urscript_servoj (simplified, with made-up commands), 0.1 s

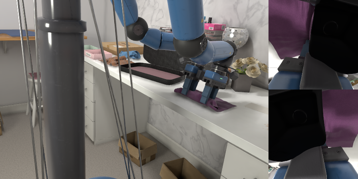R joints -18 18 69 5 -105 -72, 454 -76 772, -31 0 -95, 95 1 -31, 27. L joints -21 21 65 7 -103 -67, 454 40 772, -31 0 -95, -95 -1 31, 28. Torso joints 705. Base. Camera -302 -709 1126, 50 80 -32, 86 -51 6
right: servoj([-0.3072, 0.3205, 1.2035, 0.0950, -1.8250, -1.2653])
right: rq_move(182)
left: servoj([-0.3743, 0.3609, 1.1401, 0.1225, -1.7968, -1.1757])
left: rq_move(179)
set_torso([0.705])
set_base([0.000, 0.000, 0.0000])

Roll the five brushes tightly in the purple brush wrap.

right: servoj([-0.3023, 0.3497, 1.1489, 0.1108, -1.8588, -1.2730])
right: rq_move(189)
left: servoj([-0.3678, 0.3878, 1.0871, 0.1429, -1.8238, -1.1762])
left: rq_move(186)
set_base([0.000, 0.000, -0.0002])
